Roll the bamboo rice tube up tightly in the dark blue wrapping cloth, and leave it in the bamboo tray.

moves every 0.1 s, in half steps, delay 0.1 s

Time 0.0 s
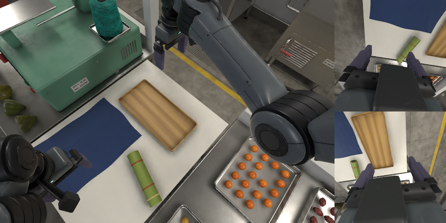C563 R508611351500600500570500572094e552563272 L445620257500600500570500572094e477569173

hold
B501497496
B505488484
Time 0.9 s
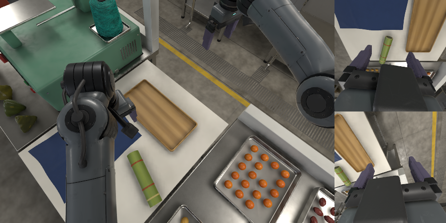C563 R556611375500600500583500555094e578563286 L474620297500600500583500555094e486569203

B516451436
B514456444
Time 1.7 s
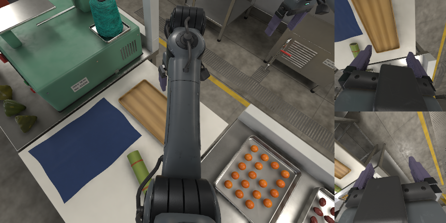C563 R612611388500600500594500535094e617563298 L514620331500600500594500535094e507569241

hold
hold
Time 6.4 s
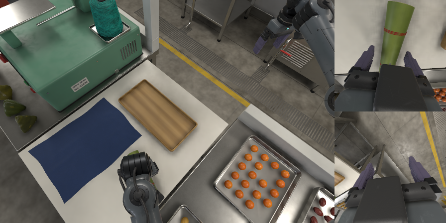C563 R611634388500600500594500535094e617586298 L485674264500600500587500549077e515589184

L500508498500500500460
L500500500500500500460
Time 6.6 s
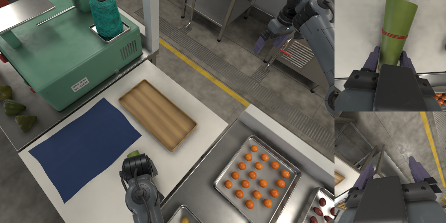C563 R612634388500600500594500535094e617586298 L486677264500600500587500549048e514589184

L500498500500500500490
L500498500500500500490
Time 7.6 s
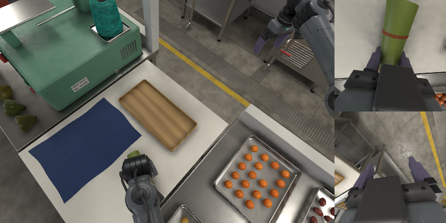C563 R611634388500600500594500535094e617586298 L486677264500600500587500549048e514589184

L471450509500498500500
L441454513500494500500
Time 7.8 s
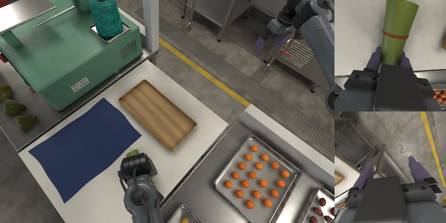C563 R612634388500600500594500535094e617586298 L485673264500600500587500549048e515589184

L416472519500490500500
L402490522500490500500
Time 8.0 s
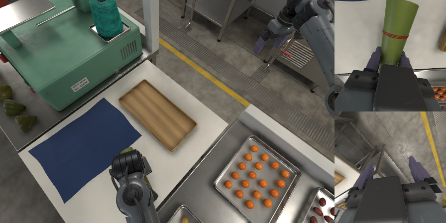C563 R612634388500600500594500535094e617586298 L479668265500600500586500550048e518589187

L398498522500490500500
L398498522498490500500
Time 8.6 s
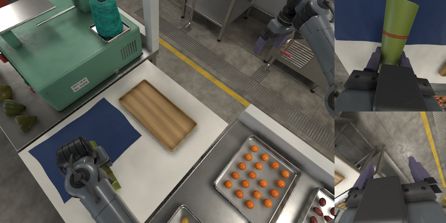C563 R611634388500600500594500535094e617586298 L446667272501600500580500560048e509595210

L396496522500490500500
L396496522500490500500
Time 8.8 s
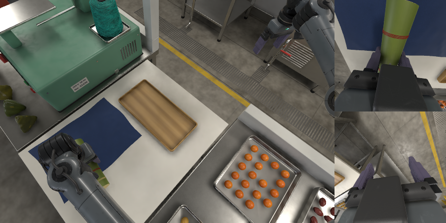C563 R612634388500600500594500535094e617586298 L434667274500600500577500564048e501596216

L400500522500490502500
L410504518500490502500
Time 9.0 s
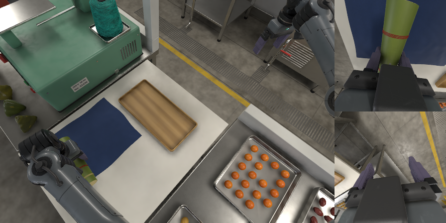C563 R611634388500600500594500535094e617586298 L423667277501600500575500566048e492594222

L439516512500492500500
L469526507
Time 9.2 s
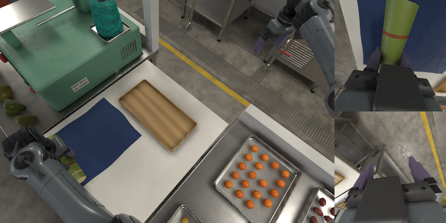C563 R611634388500600500594500535094e617586298 L413668279500600500572500569048e484592227

L490520502
hold
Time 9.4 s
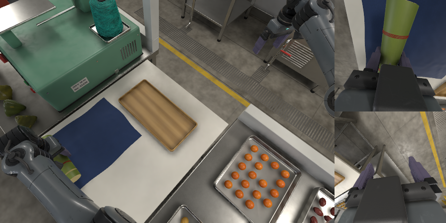C563 R611634388500600500594500535094e617586298 L409671279501600500571500571048e479591229

hold
hold
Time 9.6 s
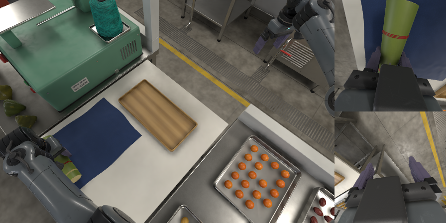C563 R612634388500600500594500535094e617586298 L408671279500600500571500570048e479590229

L500510500
L500522500
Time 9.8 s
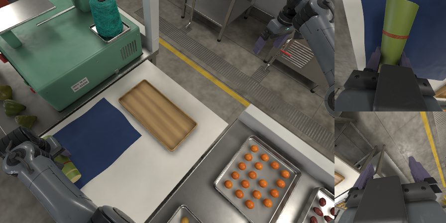C563 R611634388500600500594500535094e617586298 L408671279500600500571500570048e479590229

L498524500
L500522500500500502518
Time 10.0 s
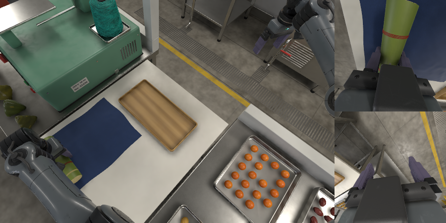C563 R612634388500600500594500535094e617586298 L408674279501600500571500570048e478590230

hold
L500502500
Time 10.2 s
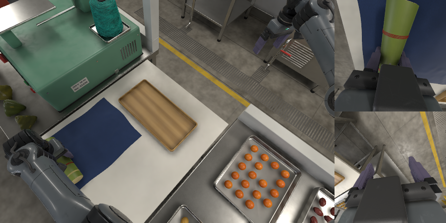C563 R611634388500600500594500535094e617586298 L408677279500600500571500570048e477590230

hold
hold
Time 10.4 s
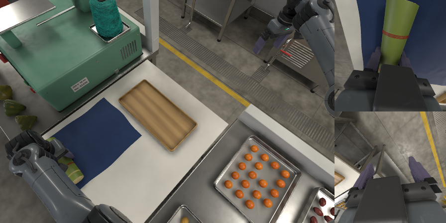C563 R612634388500600500594500535094e617586298 L408677279500600500571500570048e477590230

hold
hold
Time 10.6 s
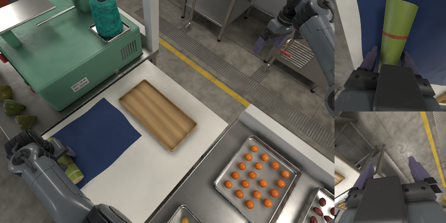C563 R611634388500600500594500535094e617586298 L408677279500600500571500570066e477590230

hold
L500478500
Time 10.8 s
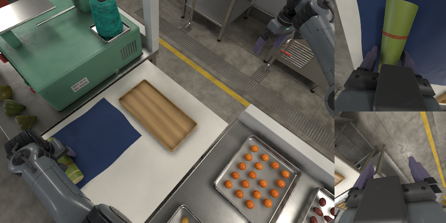C563 R611634388500600500594500535094e617586298 L408677279500600500571500570066e477590230

L500456498500500500468
L493444493
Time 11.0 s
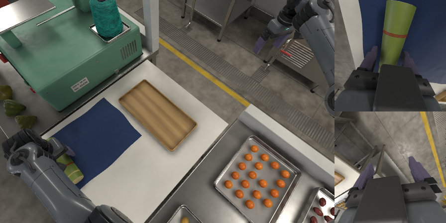C563 R611634388500600500594500535094e617586298 L408673279499600500571500570066e478590230

L483442482
L460462462
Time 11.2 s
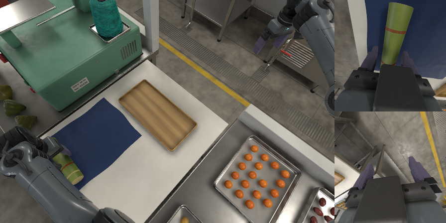C563 R612634388500600500594500535094e617586298 L407667278499600500571500570056e479591228

L443490446500500498500
L448502450
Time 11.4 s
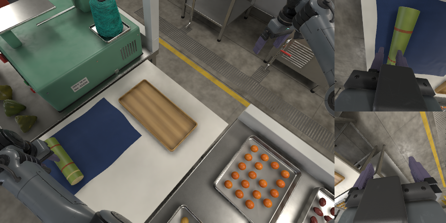C563 R612634388500600500594500535094e617586298 L402664273500600500571500571034e479591228

L462502465
L483502482
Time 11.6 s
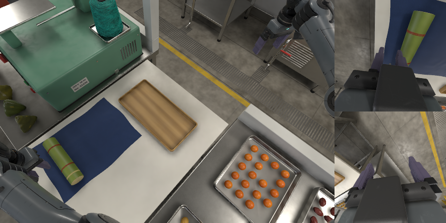C563 R611634388500600500594500535094e617586298 L397664268500600500571500571034e475589227

hold
L500500498
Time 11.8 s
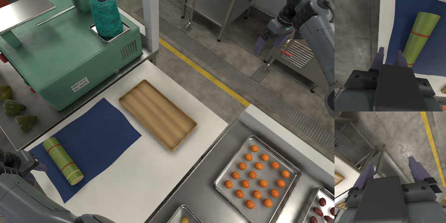C563 R611634388500600500594500535094e617586298 L395664267500600500571500570034e473589227

hold
hold
hold
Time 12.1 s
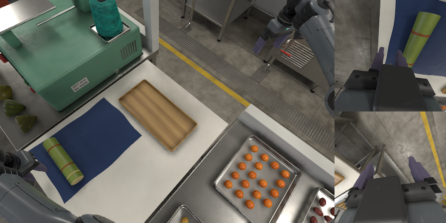C563 R611634388500600500594500535094e617586298 L395664267500600500571500570034e473589227

hold
L500502498
hold
L500500500
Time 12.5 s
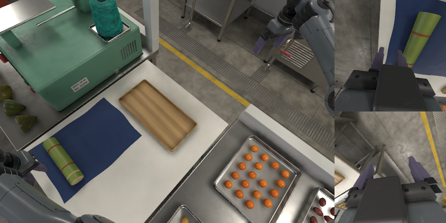C563 R611634388500600500594500535094e617586298 L395665267500600500571500571034e473589227

hold
hold
L500524500
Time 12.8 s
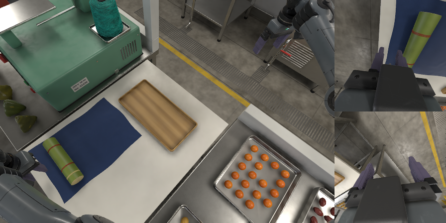C563 R611634388500600500594500535094e617586298 L395665266500600500571500571034e473589227

L502550498
L502558498
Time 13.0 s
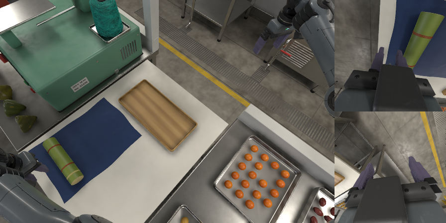C563 R611634388500600500594500535094e617586298 L395668266500600500571500571034e473589227

L502554500
L500538500
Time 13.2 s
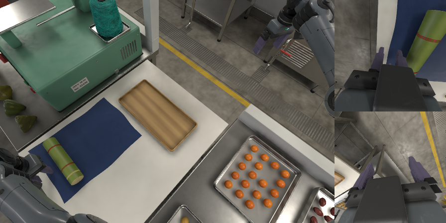C563 R611634388500600500594500535094e617586298 L396675266501600500571500571034e470588227

L500524500
L500512498
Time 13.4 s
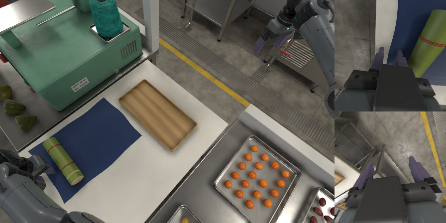C563 R611634388500600500594500535094e617586298 L396679266500600500571500571034e469587228

hold
hold
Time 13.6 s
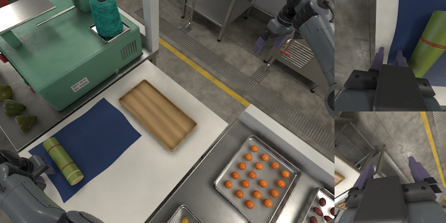C563 R611634388500600500594500535094e617586298 L395679266500600500571500570034e468586228

L506506501500500500492
L509506505500500500483
L511506506
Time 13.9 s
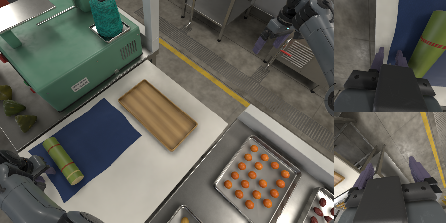C563 R611634388500600500594500535094e617586298 L395679266500600501571499570033e468586228

L511506508498500500476
L511506506
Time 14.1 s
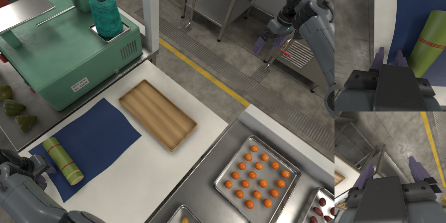C563 R611634388500600500594500535094e617586298 L396679267500600501571499570033e469587228

L511506506500500500475
L511506502
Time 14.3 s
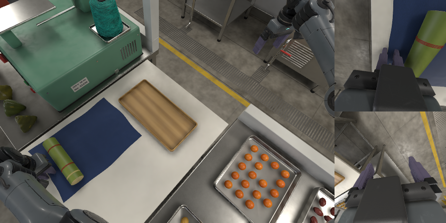C563 R611634388500600500594500535094e617586298 L397679268500600500571500570011e469587229

L511506502
L511506502
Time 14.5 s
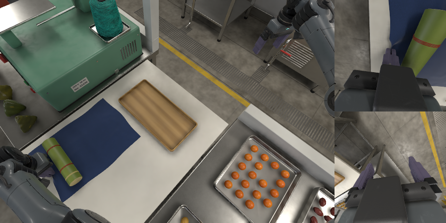C563 R611634388500600500594500535094e617586298 L397679269500600501571500570002e470587229

hold
hold
